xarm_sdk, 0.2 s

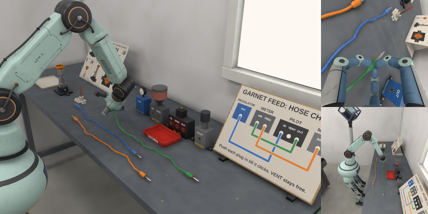R 455 198 917, 4 72 -69, 89 29 36, 11, tips 0 -15 132, 10 6 131, -12 8 132. Base. Camera -89 -1036 1533, 51 75 -42, 83 -56 0
arm.set_servo_cartesian([455.0, 197.6, 917.0, 152.7, -38.6, 126.1])
arm.set_gripper_position(67)
arm.move_thumb(0.0, -15.0, 131.9)
arm.move_index(9.9, 5.5, 131.1)
arm.move_middle(-12.2, 7.7, 132.2)
base.move(0.0, 0.0, 0.0)

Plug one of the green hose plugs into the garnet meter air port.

arm.set_servo_cartesian([464.1, 187.9, 936.9, 145.0, -44.6, 123.1])
arm.set_gripper_position(1)
arm.move_thumb(0.0, -9.0, 127.9)
arm.move_index(7.6, 4.7, 130.3)
arm.move_middle(-5.7, 0.3, 125.7)
base.move(-0.1, 0.0, 0.0)
